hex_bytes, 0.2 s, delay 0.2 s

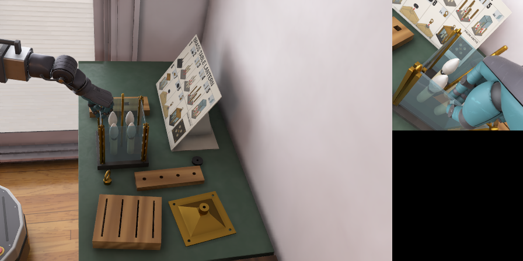R -199 935 1053, -2 100 0, 96 2 28, 3, tips 15 37 123, 23 55 121, 7 55 124, -8 28 65, -17 31 56. Base. Camera 1906, 10 67 73, 99 -15 0

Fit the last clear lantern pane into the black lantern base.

8008016DC7FE7FF80ED477FF7AB80680684E8088008638078008068337FE80081D800800800
